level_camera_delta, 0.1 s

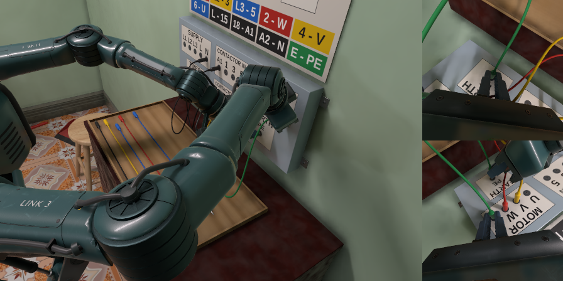R 174 365 575, 38 67 64, -49 -44 75, 11. L 128 470 640, 75 66 7, -47 45 76, 11. Base. Camera 1465, 3 62 79, 100 -5 0

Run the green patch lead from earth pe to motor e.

R507500504501500499489 L507499509500499499489 B500500500
